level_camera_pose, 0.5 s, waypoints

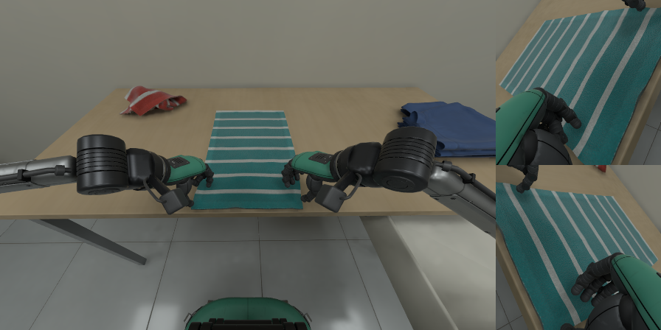R 119 342 220, -1 100 1, -55 -2 83, 35, tips 15 22 124, 21 72 125, 4 72 125, -13 73 122, -27 75 109. L -121 357 223, 0 100 0, -53 0 -85, 32, tips 15 -14 125, 16 -78 126, 6 -44 75, -10 -41 66, -21 -39 60. Base. Head 0 35. Camera 1196, 0 75 66, 100 0 0
R530585305499600501445498583035t500500500i500500500m500500500r500500500l500500500 L470589306500600500447500415032t500500500i500500500m500500500r500500500l500500500 B500500500 E500500

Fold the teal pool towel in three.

R530591304499600501445499583035 L470591306500600500448500415023t500494500i500507500m500501500
